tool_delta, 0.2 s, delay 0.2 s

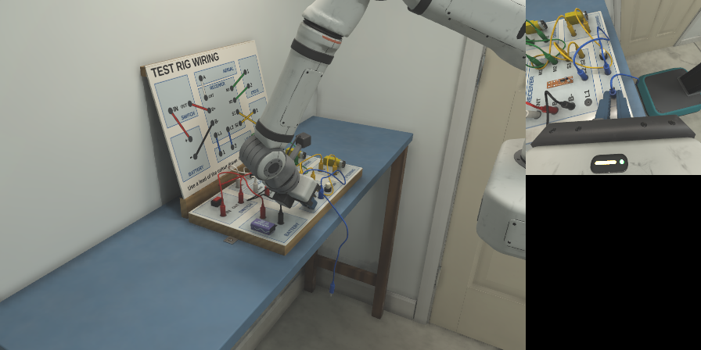R 103 483 880, 46 72 52, 75 -1 -66, 10. Base. Camera 1346, 0 43 90, 100 0 0

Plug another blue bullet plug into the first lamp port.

R500499500500500500511 B500500500
